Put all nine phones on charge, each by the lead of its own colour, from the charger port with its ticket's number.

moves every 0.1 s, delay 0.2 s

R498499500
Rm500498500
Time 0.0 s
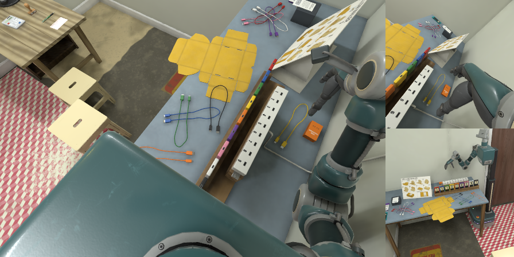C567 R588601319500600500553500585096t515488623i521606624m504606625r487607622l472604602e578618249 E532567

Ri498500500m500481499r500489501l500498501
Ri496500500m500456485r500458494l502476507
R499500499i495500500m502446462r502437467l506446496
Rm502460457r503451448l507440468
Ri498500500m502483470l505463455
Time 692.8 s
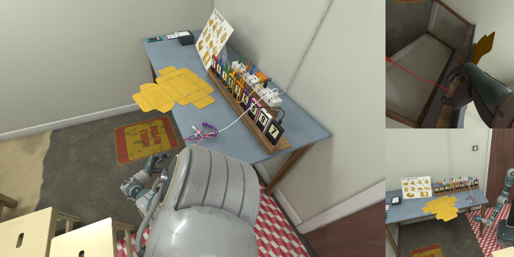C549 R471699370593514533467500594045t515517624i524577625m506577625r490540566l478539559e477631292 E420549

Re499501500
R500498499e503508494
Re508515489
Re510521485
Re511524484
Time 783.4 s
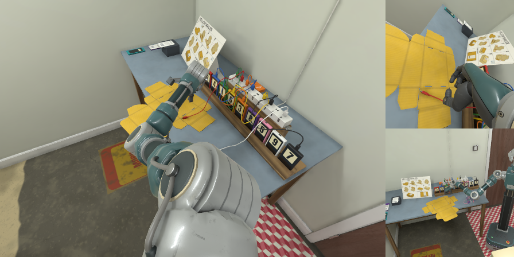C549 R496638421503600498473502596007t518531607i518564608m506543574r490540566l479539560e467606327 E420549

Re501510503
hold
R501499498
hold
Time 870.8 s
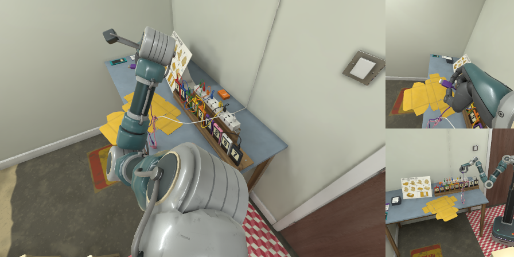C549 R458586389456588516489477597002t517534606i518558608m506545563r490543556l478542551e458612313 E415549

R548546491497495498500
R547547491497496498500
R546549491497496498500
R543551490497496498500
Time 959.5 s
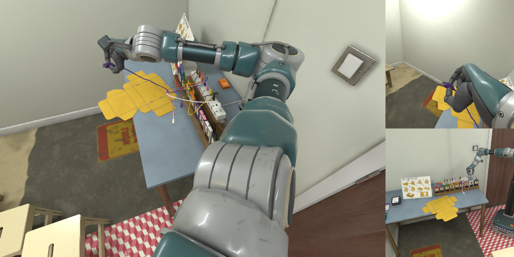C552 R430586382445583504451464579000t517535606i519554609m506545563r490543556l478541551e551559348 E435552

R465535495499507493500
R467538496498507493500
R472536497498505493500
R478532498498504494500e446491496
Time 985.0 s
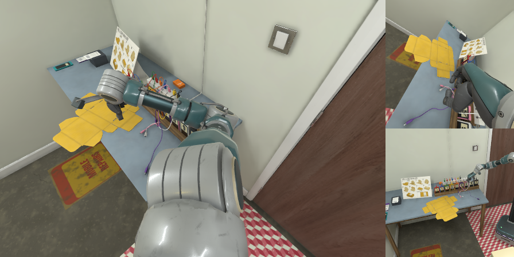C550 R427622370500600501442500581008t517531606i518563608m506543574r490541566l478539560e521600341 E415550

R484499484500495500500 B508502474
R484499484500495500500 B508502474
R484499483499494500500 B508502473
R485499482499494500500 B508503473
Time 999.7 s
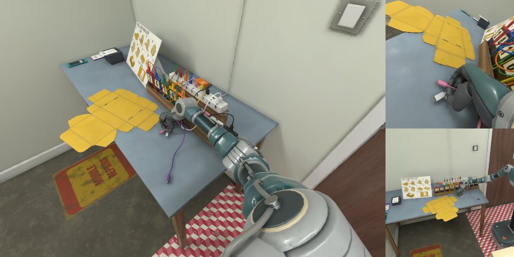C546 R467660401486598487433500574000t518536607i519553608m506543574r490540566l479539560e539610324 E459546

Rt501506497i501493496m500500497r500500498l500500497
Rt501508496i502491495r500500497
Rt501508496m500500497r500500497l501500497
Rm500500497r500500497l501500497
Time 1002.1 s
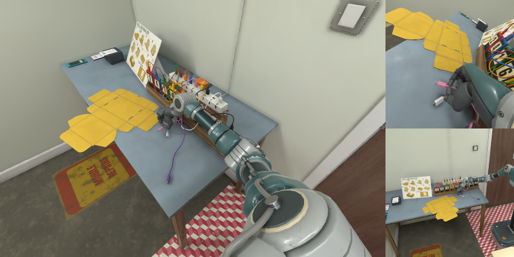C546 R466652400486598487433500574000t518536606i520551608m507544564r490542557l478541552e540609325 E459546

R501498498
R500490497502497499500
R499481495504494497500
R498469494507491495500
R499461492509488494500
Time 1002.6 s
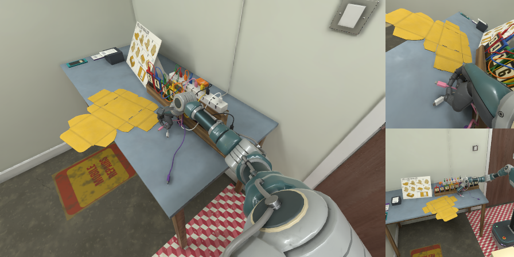C546 R466650400487598488431500572000t518536606i520551608m507544564r490542557l478541552e542608325 E459546

R504454489514486493500t500505498
R509452487518485493500
R517453486523486493500i500495497r500501499
R523457485525487494500t501506497i501494496m500501499
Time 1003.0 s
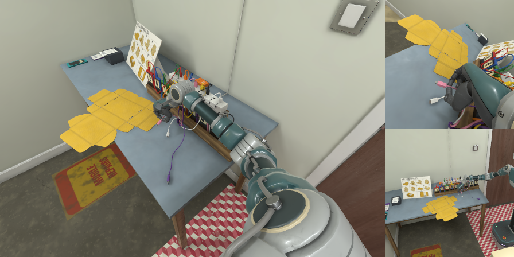C546 R467634397497600503419495559000t518537606i520551608m507544564r490542557l478541552e549603327 E459546

R528462485527488494500t501507496i502493495
R531467486528489492500t501508496i502492495
R535473489528493490500t501509496
R538478492528497488500i499492495l500501499
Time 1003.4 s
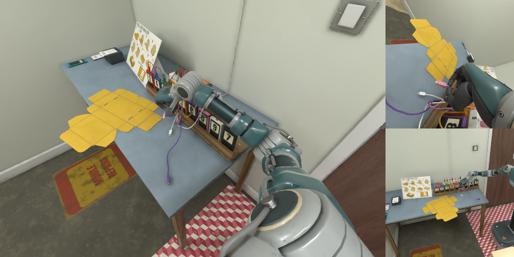C546 R476618394501594535410486542000t518537606i521551608m507545563r490543557l478541552e563599325 E459546

R540485496527501486500
R541489499526504485500
R539493502523506485500
R536495503520508486500
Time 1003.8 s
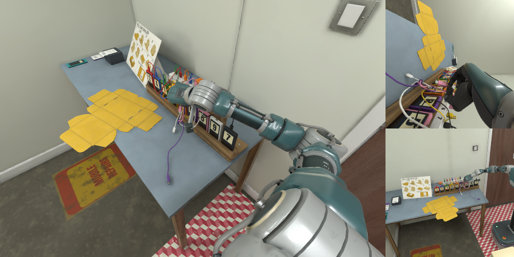C546 R494607393514567573406488530000t518538606i519551608m507545563r490543556l478542551e585588317 E459546

R531497504515508488500
R527499505511508490500
R521501507506508492500
R515503507502507495500t501507496m500500499
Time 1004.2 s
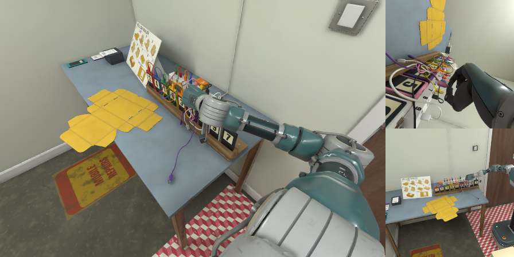C546 R508604396532542585407496537000t518538606i519551608m507545563r490543556l478542551e590589311 E459546

R508501505t500505498i501495497r499501499
R503500501500502499500t500504498i501496497m500499500l500499500
Rm500500501r500500501l500499501
hold
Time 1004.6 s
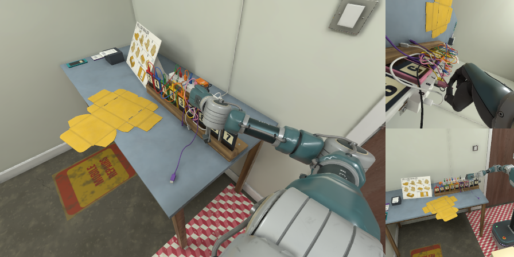C546 R514605398541537583410500544000t517537606i519551608m507545562r490543556l478542551e590590311 E459546

Rm500500501r500499501l501500501
hold
hold
hold
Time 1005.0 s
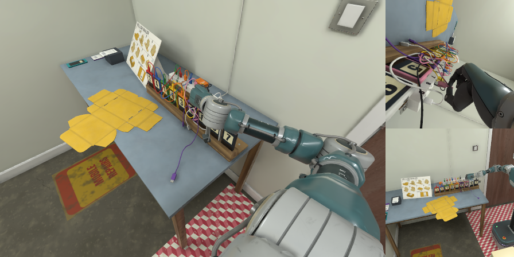C546 R514605398542537583411500545000t517537606i519552608m507545564r490543557l478541552e589590311 E459546

hold
R499500499508502501500t501505498i501494497m500500501
R498502499515504503500t501508496i501492495
R497505498520505503500t501509495i502491494m500500499
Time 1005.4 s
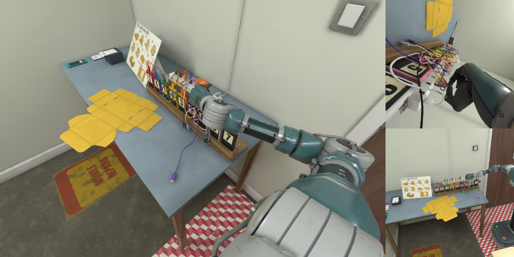C546 R514605398542537583411500545000t517537606i519552608m507545564r490542557l478542552e589590311 E459546

R497506498520505503500t501508496i500492495r500501499l500500499
R497510498515503502500t501510495i499491494
R498512498510502501500t502508496
R499509499i502492495r500500499
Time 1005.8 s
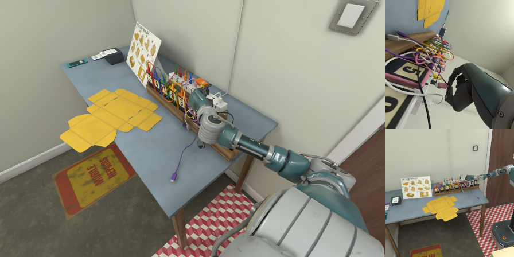C546 R514607399546517587414483549000t517538606i519551608m507545563r490543557l478542551e582609302 E459546

hold
hold
hold
R501498498504499504500
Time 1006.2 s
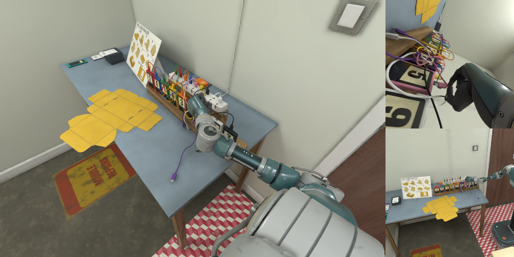C546 R513610399547511587415480549000t517538606i519551608m507545563r490543556l478542551e580612300 E459546

R502497498508499507500
R502499498509499508500
R501499498508499507500
hold
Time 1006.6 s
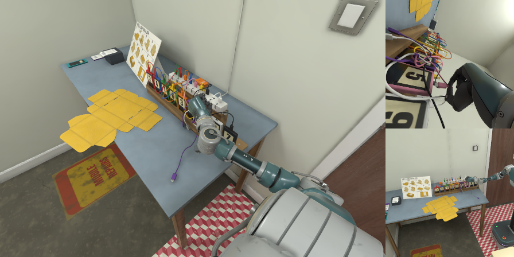C546 R514609399546508588416471546000t517538606i519551608m507545563r490543556l478542551e580614297 E459546

hold
hold
R500501499
R500503499
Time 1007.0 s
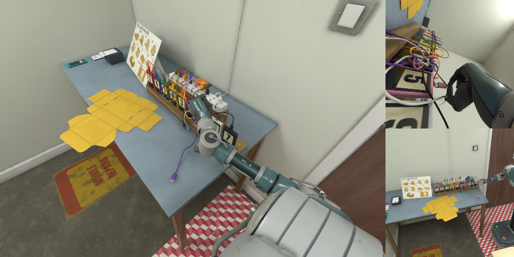C546 R514609398545506589417464544000t517538606i519551608m507545563r490543556l478542551e578618293 E459546

R500503499
R500502499
R500502498
R500503498
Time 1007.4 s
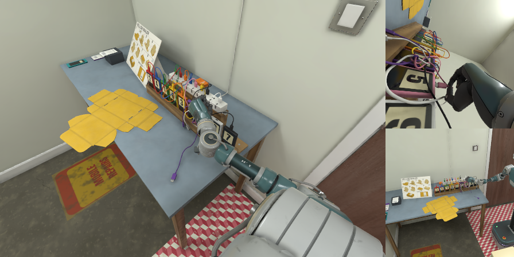C546 R514610399545506589417465544000t517538606i519551608m507545563r490543556l478542551e577618293 E459546

hold
Rt502508496
Rt502510495i502490494
Rt502512494i502489493
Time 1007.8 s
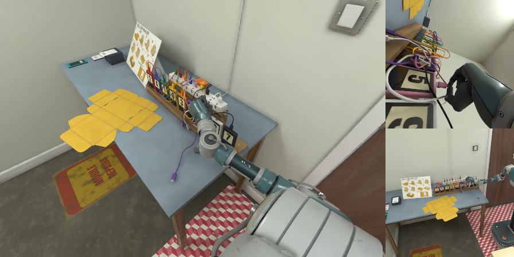C546 R514611399545506589417464544000t517538606i519551608m507545563r490543556l478542551e577618293 E459546

Rt503514492i503486490
R499501500496499497500t503516491i503485489
R499501500491499494500t503516490i503484488
R499502500488500492500
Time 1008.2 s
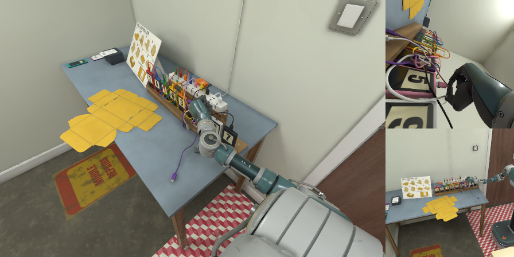C546 R514611399545506589417465544000t517539606i520551608m507545563r490543556l478542551e577618293 E459546

R499503499487500492500t502514491i503485489
R499503499487499492500e513474520
R499503499487498492500
R500503499487498492500
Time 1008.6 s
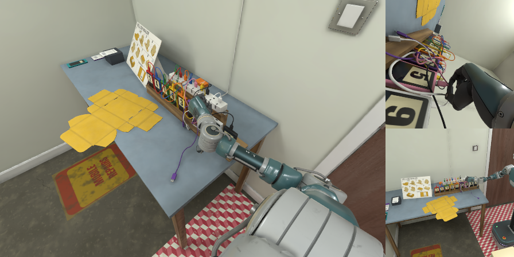C546 R514611399545517588414483548000t517541605i520549607m507545563r490543556l478542551e583609301 E459546

R500503498487498492500
hold
hold
hold
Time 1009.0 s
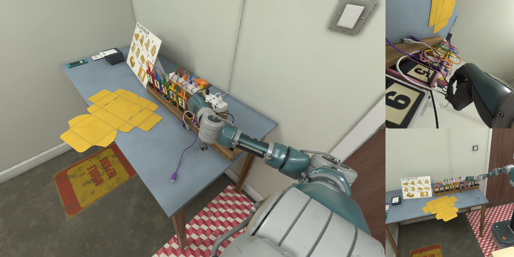C546 R514612399545526586412499547000t517541605i520550607m507545563r490543556l478542551e586600308 E459546

R500503498499500499500
hold
hold
R501503498
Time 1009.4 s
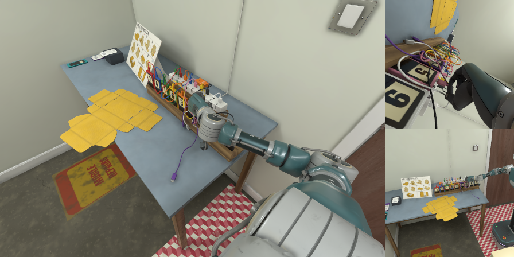C546 R513612399545526585412499547000t517541605i520550607m507545563r490543556l478542551e586600308 E459546

hold
R501505498
hold
R500506499
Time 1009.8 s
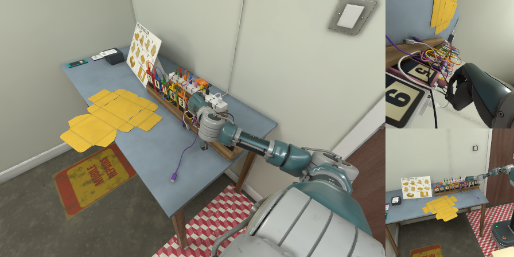C546 R514612399545526585412499547000t517541605i520550607m507545563r490543556l478542551e586600308 E459546

R500506499
hold
hold
hold
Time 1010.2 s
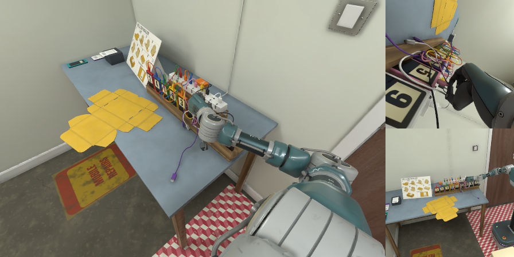C546 R514613399545526585412500547000t517541605i520550607m507545563r490543556l478542551e585600308 E459546

R500503498
R500501498
R500500499t502509495i502491493m500500502r500499502l500499501
R500499499t501499499i500503498m500500504r500499504l501498506
R500499499500500500500t500492501i498511500m499499509r500497507l501498505
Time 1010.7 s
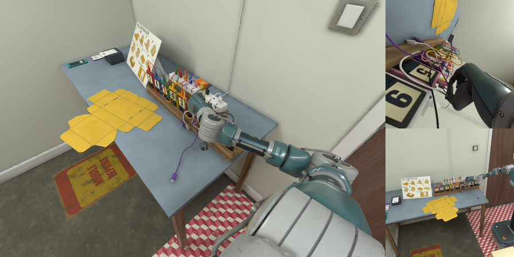C546 R514613399545526585412500547000t517541605i520550607m507545563r490543556l478541551e585600308 E459546

Rt500490502i498512501r500498507
Rt500491502i498511501r500499505l500500502
Rt500496501i499504501m500500502r500500502
Rt500499500i500500501m500500502r500500502l500500502
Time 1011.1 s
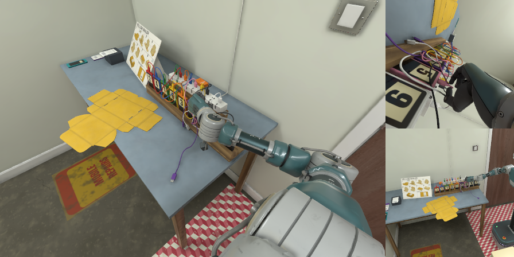C546 R514613399545527585412500547006t517532606i518562608m506543572r490540564l478539556e585600308 E459546

R500499498t500501500i500498500
R499498497l501500502
R497492493
R492486488500501500500
R481486481498503501500
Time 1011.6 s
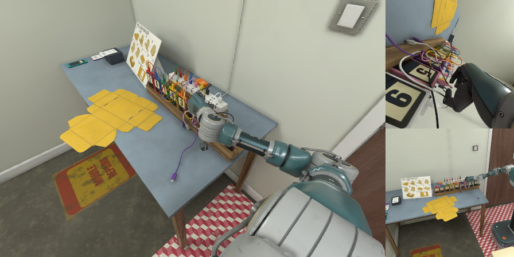C546 R513612398545527585412500547006t518532606i518563608m506543574r490540566l479539559e586599308 E459546

R471492476495506503500
R461502473492509505500
R454513474490511507500
R451522478490513508500
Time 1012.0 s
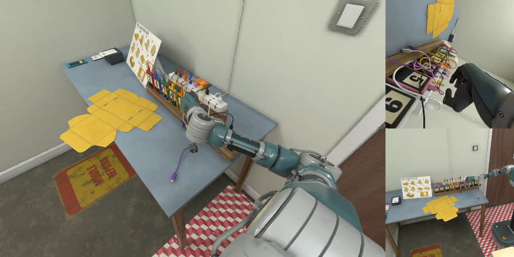C546 R503609389550534579416500554006t518532606i518563608m506543574r490540566l479539559e574608311 E459546

R453527482490515508500
R459531489491515507500
R465533496493515507500
R472531501494513507500
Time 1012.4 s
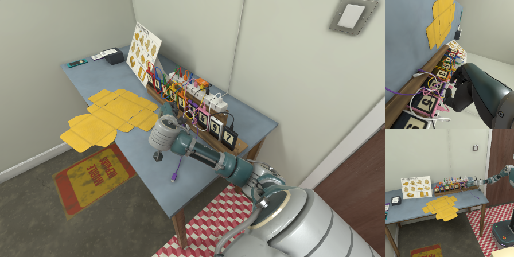C546 R485621381560550562428500570006t518532606i518563608m506543574r490540566l479539559e546622310 E459546

R476528502495511506500
R482522502497509505500
R486517501498507504500
R493509500499504502500
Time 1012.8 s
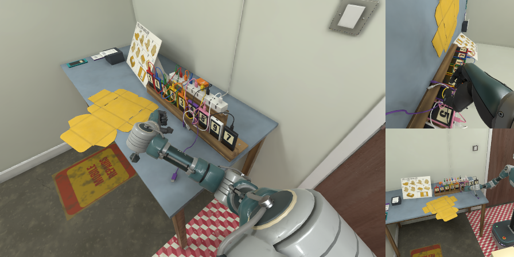C546 R475633381565560547441500581006t518532606i518563608m506543574r490540566l479539559e530625307 E459546

hold
R500499499
hold
R500500500500501500500t500499500i500501500
R502504508499504499500
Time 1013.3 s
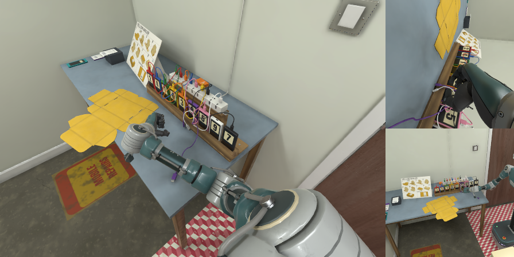C546 R473636382566561544444500583006t518532606i518563608m506543574r490540566l479539559e527625307 E459546

R505508519497507498500
R507512529496511496500
R509514536496514496500
R510517540495516495500
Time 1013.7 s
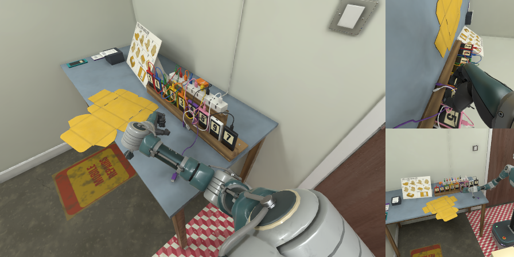C546 R474638387570561537451504587008t518531606i518564608m506543574r490540566l479539559e522623310 E459546

R513518541495516495500
R517517534496513496500
R522516525497509498500
R525513513
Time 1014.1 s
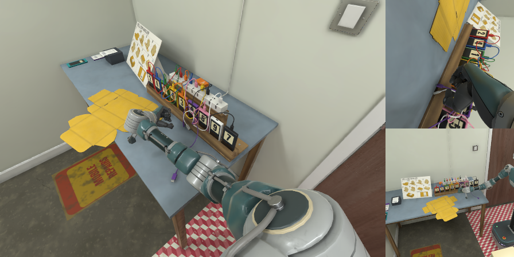C546 R480645403581557515472513595008t518531606i518564608m506543574r490540566l479539559e508612318 E459546

R525509505500501500500
R521506501500500500500
R515502500
R508500499
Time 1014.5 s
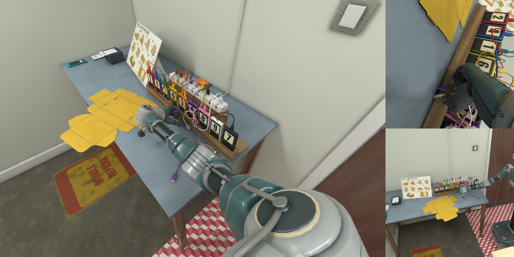C546 R489651408582556509478516596008t518531606i518564608m506543574r490540566l479539559e512612319 E459546

R505500499
hold
hold
R505499500
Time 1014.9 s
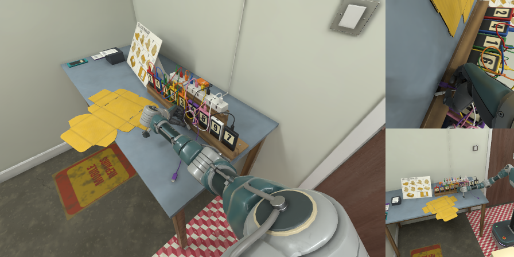C546 R492651409582557510478516596007t518531606i518563608m506543574r490540566l479539559e514612320 E459546

R507499501t500503500i500498500
R508499501t500505500i500496500
Ri500496500
Ri500496501
Ri500495500
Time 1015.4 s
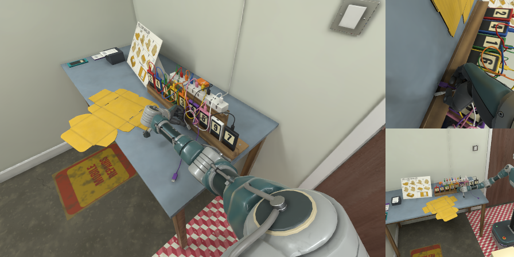C546 R492651409582557511477516596001t518535606i518560608m506543573r490540566l479539559e515613320 E459546

Rt500501500i501495500
Rt500502500i501494500
Rt500502498i500496498r500500499
Rt501506496i501493495m501501498r500500497l500500498
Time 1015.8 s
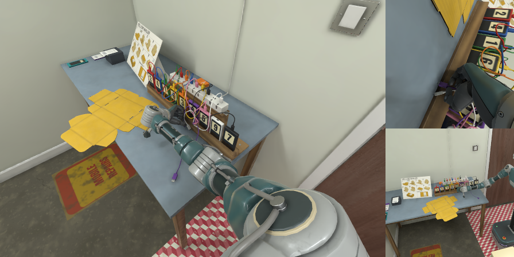C546 R492651409582556511476516596000t517535607i519556609m506543573r490540566l479539559e515613320 E459546

Rt501510494i502490493m501500497
Rt501510495i502490494m501500497r500500497l501500497
Rm500500497r500500497
Rm500500497r500500497l501501498
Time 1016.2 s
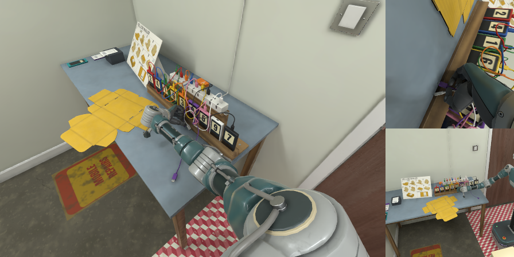C546 R492651409582556511476516596000t518535607i518556609m506543570r490540564l479539557e515613320 E459546

Rm500500497r500500497l500500498
hold
Rm500500498r500500498l500500498
Rt501508496i502494496m500500501r500501500l500501500
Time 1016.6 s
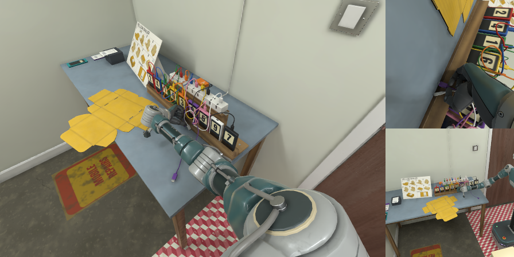C546 R492651409582557511477516596000t518535607i519555608m506543566r490540560l479540554e515613320 E459546

Rt500503498i500500498m500501504r500501504l500500502
Rt500499499i499505499m500500506r500499504l500499506
Ri499506500
Ri499506501m500501505r500500502l500499502
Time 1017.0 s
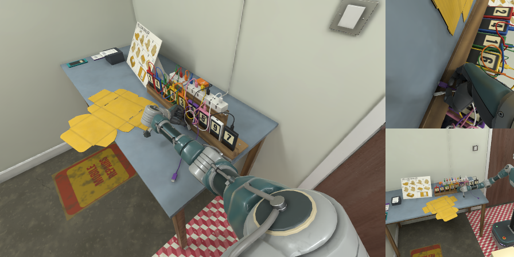C546 R492651409582557510477516596000t517534607i519556607m507542568r491540563l479539556e515613320 E459546

Ri499506502m500501505r500501503l500500501
Ri498506502m500502505r500500502
Ri498506502m499502505r500501501
Rm499503504
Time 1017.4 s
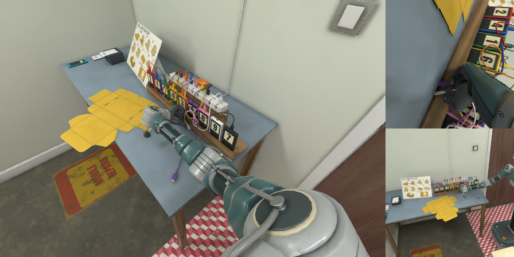C546 R492651409582557511477516596001t517534606i519558606m507541572r491540566l478539559e515613320 E459546

Ri498506502m499504504
R505500503500502500500i498506503m500504504
R505498504503502501500m500505504
R506496505506501501500t500503500i499501502m500503503
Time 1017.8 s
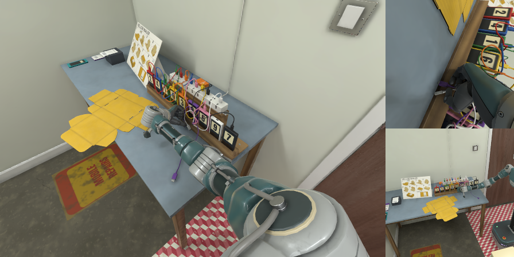C546 R492651409582557511477515596002t518534606i518560607m506542574r491540566l478539560e515613320 E459546

R506496504505501501500t500505500i500496500m500501500
Ri500496500
R506497501501503500500i500496501
Ri500497501
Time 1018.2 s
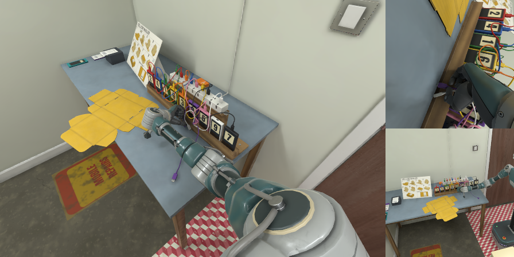C546 R492650409581557515476509596000t518537606i519556607m506544575r491540566l478539560e517614319 E459546

R506498500t500497500i500502501
Rt500502498i500498499m500500499l501500499
Rt501507497i501495498m500500497r499500497l501500497
Rt501509496i501494498
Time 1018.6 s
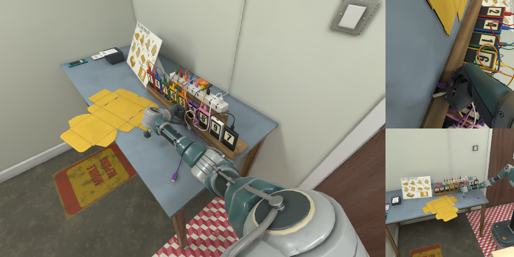C546 R493650410581557514477509597000t518537606i519552606m506544574r491540566l478539560e516614319 E459546

Ri501495498m500500497r500500497l501500497
Rt501508496i501495497m500500497r500500497l501500497
Rm500500497
Ri500495497m500500497r500500497l500500498
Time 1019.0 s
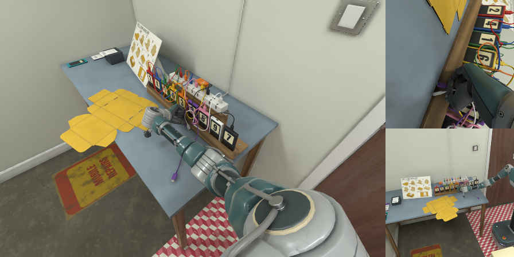C546 R493650410581557514477509597000t518540605i521550606m506544570r490540562l479539556e516614319 E459546

Rm500500497r500501497l500500498
Rt500504498i497497499m500500497l500501498
Rt500503499i496499500m500500497r500501498
Rt501502499i497499500m500500499
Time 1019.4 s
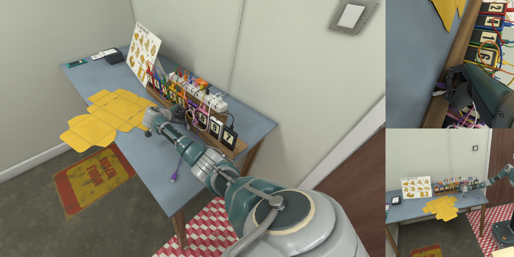C546 R493650410581557513478509597000t517540605i523549606m506544566r490541558l479539553e516614319 E459546

Rt501499500i499504501m500500503r500500502l500500502
Rt501494501i499510501m500500508r500499506l500499503
Rt500492502i498513502m500501506l500499506
Ri498514503m500501504
